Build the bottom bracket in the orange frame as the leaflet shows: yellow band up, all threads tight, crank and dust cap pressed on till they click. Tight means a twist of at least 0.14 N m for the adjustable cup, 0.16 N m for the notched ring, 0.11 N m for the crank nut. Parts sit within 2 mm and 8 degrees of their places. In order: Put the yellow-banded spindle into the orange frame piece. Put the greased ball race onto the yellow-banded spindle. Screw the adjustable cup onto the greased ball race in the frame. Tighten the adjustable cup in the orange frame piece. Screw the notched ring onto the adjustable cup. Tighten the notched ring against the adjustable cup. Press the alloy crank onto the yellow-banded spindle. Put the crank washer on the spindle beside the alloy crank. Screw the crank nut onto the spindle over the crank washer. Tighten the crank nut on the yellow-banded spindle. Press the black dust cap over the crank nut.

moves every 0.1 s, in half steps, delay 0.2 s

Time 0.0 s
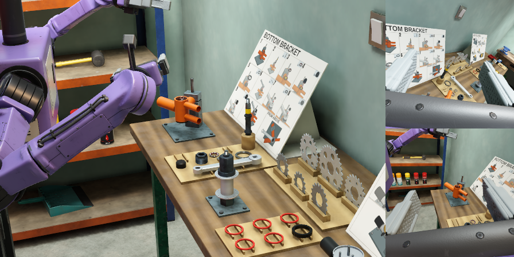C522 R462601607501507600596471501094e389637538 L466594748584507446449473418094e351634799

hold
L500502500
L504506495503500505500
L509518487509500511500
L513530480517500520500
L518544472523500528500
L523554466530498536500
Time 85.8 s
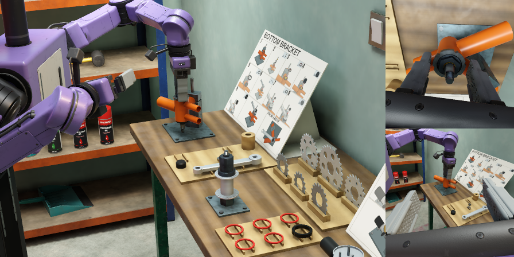C522 R446601584526507596593471477094e359637535 L480656708500600500476500597054e435602779

L500500500500360500500
L500500500500360500500
L500500500500360500500
L500500500502360499500e504520502
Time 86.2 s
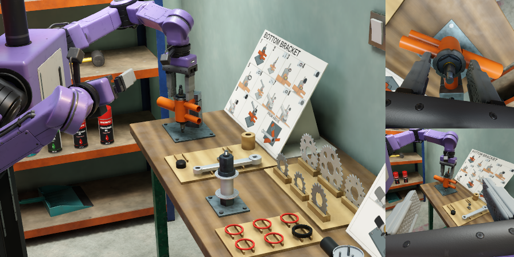C522 R446601584526507596593471477094e359637535 L480656708500600500413500550054e436605779

L500500500500360500500
L500500500500358500500
L500500500499358498500
L500500500500360500500
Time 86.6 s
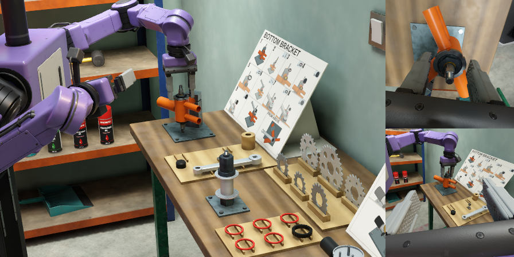C522 R446601584526507596593471477094e359637535 L480656708500600500405500470054e436608779

L498500501500360500500
L500500500500360500500
L500500500500360500500e505518497
L500500500500360500500
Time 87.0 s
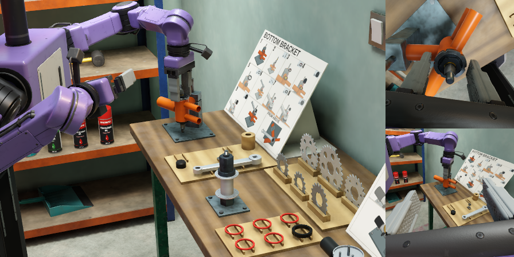C522 R446601584526507596593471477094e358637535 L480656708500600500467500405054e437610779

L500500500500360500500
L500500500500360500500
L500500500500360500500
L500500500500360500500e505522497
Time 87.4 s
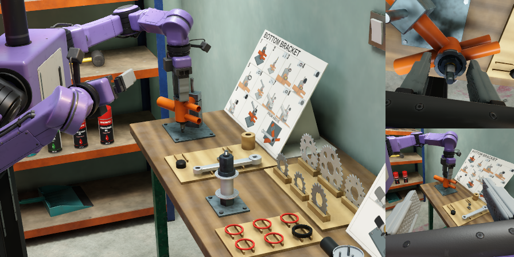C522 R446601584526507596593471477094e359637535 L480656708500600500538500408054e437613779

L498500501500360500500
L500500500500384500500
L500500500500428500500
L500500500500468500460
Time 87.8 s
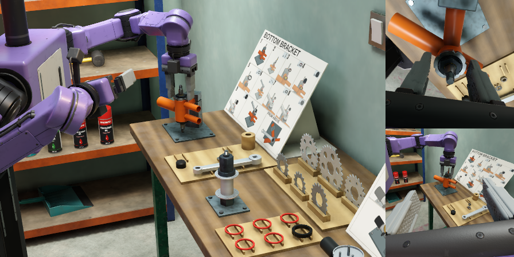C522 R446601584526507596593471477094e359637535 L480656708501600500596499472054e438617779

L500500500500492500460
L500500500500498500460
hold
hold
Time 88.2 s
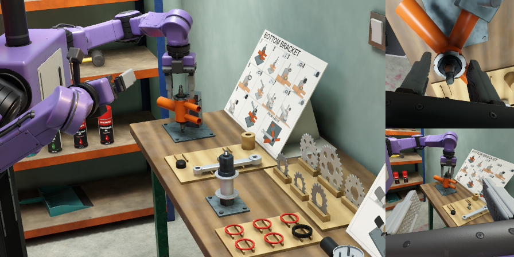C522 R446601584526507596593471477094e359637535 L480656708501600500599499486054e438617779

L500500500500500500460
L498500501500502500490
L498500501500502500490
L498500501500526500490
L498500501500570500500
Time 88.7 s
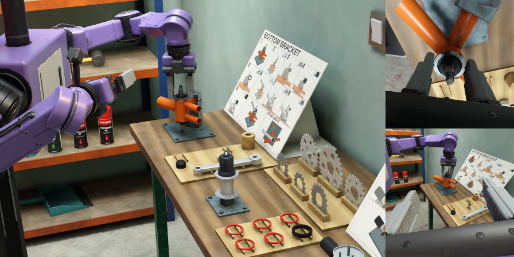C522 R446601584526507596593471477094e359637535 L480656708501600500599499486046e438617779

L498500501500610500500
L498500501501632502500
L498500501501640502500
L498500501500642500500e497486502
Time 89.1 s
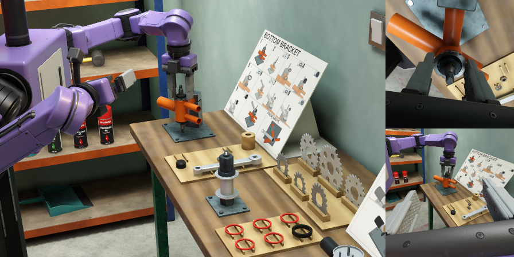C522 R447601584526507596593471477094e359637535 L480656707500600500579500439046e437615779

L498500501500644500500
L498500501500644500500
L498500501502642499500
L498500501502642499500
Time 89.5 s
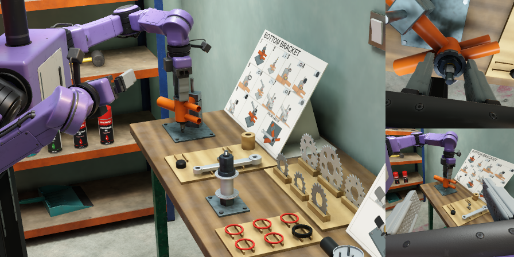C522 R447601584526507596593471477094e359637535 L480656707500600500507499400046e437612779

L498500501502642499500
L498500501501642502500e498490501
L497500502503642501500
L498500504502644499500
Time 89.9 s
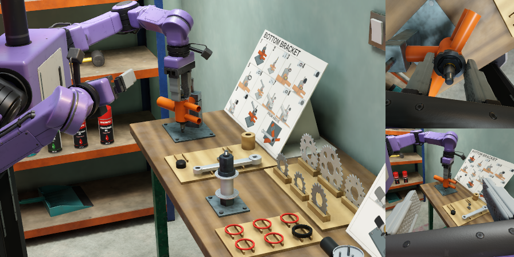C522 R446601584526507596593471477094e358637535 L480656707500600499430500428046e436609779

L499500503500644500500
L499500503500642500500
L499500503502642499500
L499500503502642499500e499490498
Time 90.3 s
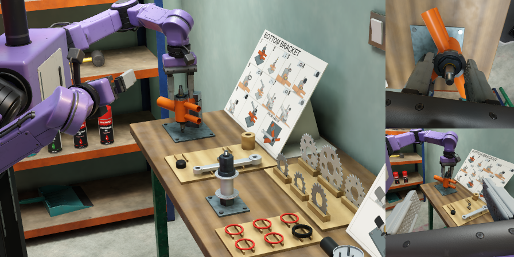C522 R446601584526507596593471477094e358637535 L480656707500600499400500504046e436606779

L499500503502644499500
L499500503500642500500
L499500503500626500500
L499500503500598500500
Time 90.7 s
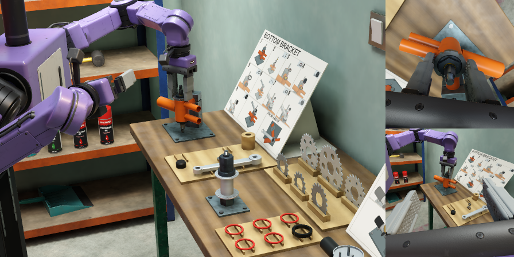C522 R446601584526507596593471477094e358637535 L480657707500600500437500577046e436604779

L499500503500574500500
L501500502500560500500
L501500502500548500500
hold
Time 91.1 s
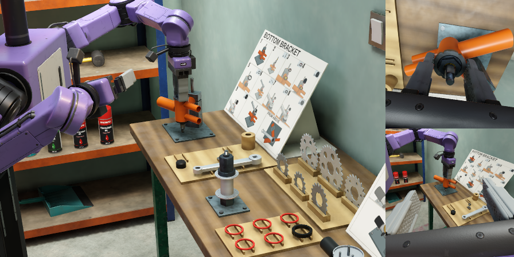C522 R446601584526507596593471477094e359637535 L480657707500600500478500598046e435603779

hold
L498500501500504500500
hold
hold
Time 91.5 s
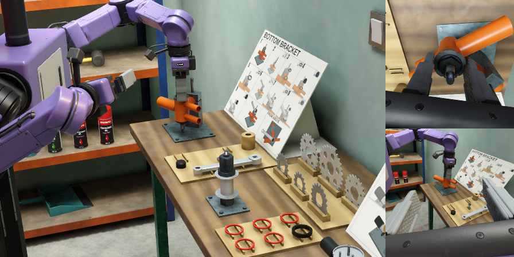C522 R446601584526507596593471477094e359637535 L480657707500600500494500600045e435602779

L498500501500502500512
hold
hold
hold
hold
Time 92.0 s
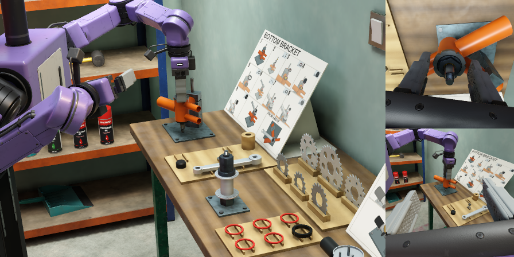C522 R446601584526507596593471477094e359637535 L480657708500600500495500600057e435602779

hold
L500488500501492502500
L502474496500480504500
L507448488498458511500
L512426478495434518500
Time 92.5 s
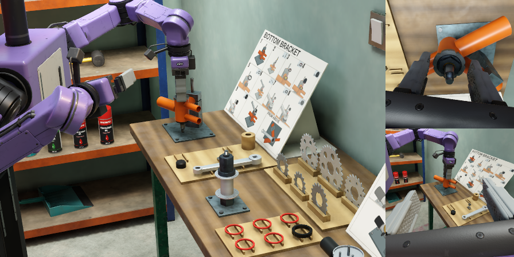C522 R446601584526507596593471477094e359637535 L480656708499600500493500600057e435602779

L522412460489410524500e528484466
L533412441485392529489e539492454
L550430418478382528500
L565450404471378526500
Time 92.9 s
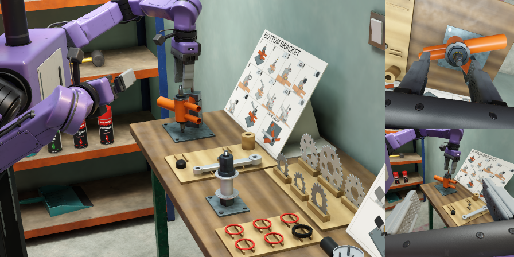C522 R446601584526507596593471477094e358637535 L483642702489599492447501585057e440599773

L576478392468376520500
L584498390464376514500
L588520389461376506500
L592534391460376500500
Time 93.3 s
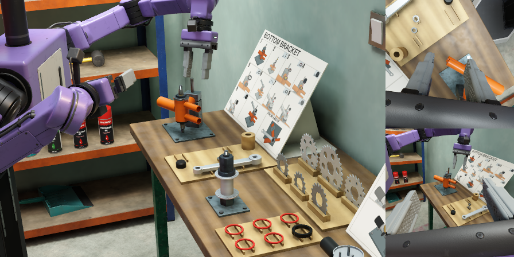C522 R446601584526507596593471477094e359637535 L493635687489595470407500537046e445601766

L591546397460376493500
L591556404461374484500e519554478
L587566413464376478500e523550466
L581574422468376473500e532542439
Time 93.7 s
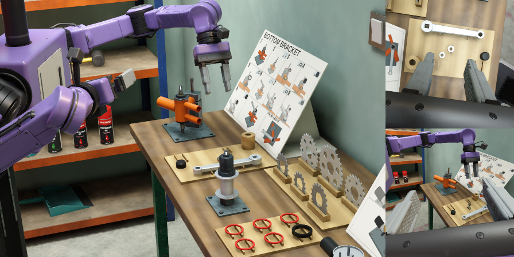C522 R446601584526507596593471477094e359637535 L509642669518586453406501465046e450609762

L574582434474378467500e540540410
L564590445479378464500e542534380
L552590459487384461500
L538586474492396462500
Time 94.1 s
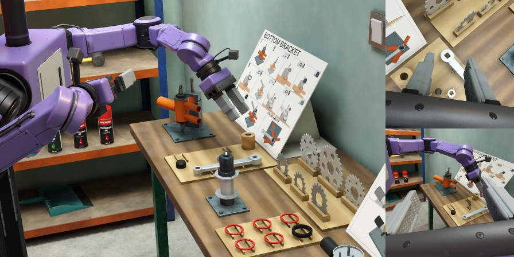C522 R446601584526507596593471477094e359637535 L524657656564573475462501407046e457618748

L524568485497418469500
L512548492499442477500
L504526500500468486500
L501512502502486492500
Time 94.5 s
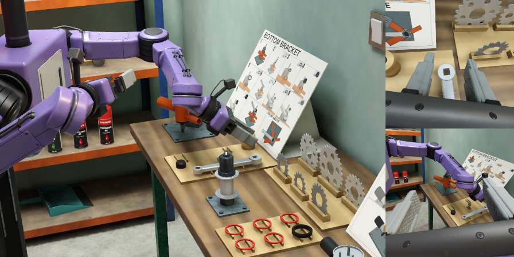C522 R447601584526507596593471477094e359637535 L529670652580559511514500401046e460621725

hold
hold
hold
L500508500
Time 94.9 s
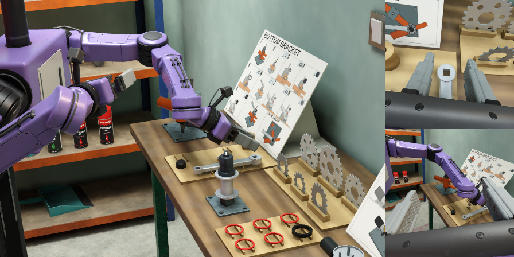C522 R446601584526507596593471477094e359637535 L530671652581557516520500402046e460622722

L503516501
L506530501
L508542502
L508546502
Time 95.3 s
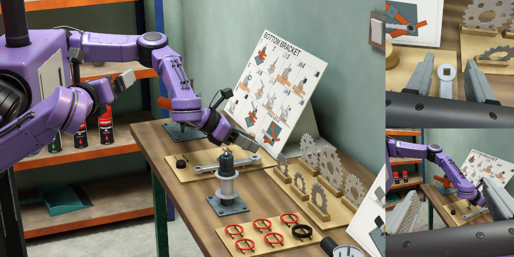C522 R446601584526507596593471477094e359637535 L530674652581556516520500402046e460623721

L508540502
L506530501
L504518502
hold
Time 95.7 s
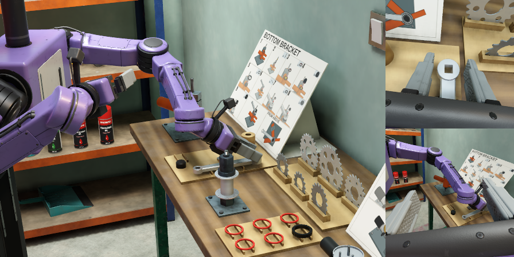C522 R446601584526507596593471477094e359637535 L531680653581556516520500402046e460627720

hold
hold
L500500500500500500460
L500500500500500500460
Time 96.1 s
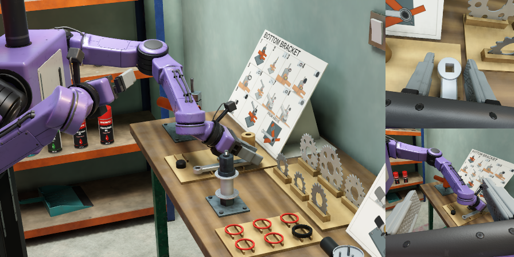C522 R446601584526507596593471477094e359637535 L532682653581556516520500402046e460628720

L500500500500500500465
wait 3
L498490501500504500500
L494480506500508500500
L485458517500518500500
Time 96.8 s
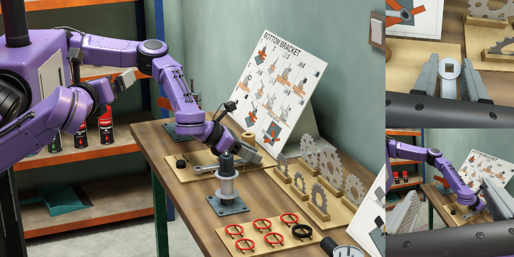C522 R446601584526507596593471477094e359637535 L532682653581557516519500402034e460628720

L473440532500530500500
L459422547500544500500
L447412558500556500500
L439406565501564502500
